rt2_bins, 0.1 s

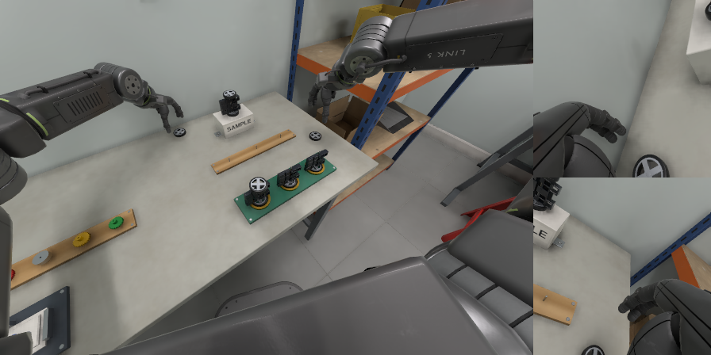R 539 -280 931, -1 0 -100, 100 -1 -1, 74, tips 13 -4 105, 20 82 105, 5 82 105, -8 34 55, -18 33 49. L 709 158 852, -1 0 -100, -93 36 1, 74, tips 12 4 104, 20 -82 105, 6 -83 106, -9 -34 55, -18 -33 50. Base. Camera 126 -19 1223, 58 -15 -80, -25 -97 0

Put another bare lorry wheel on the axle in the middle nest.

0 128 128 128 128 127 127 23 128 128 128 128 128 128 128 128 128 128 128 128 128 128 128 128 128 128 128 128 128 21 128 128 128 128 128 128 128 128 128 128 128 128 128 128 128 128 128 128
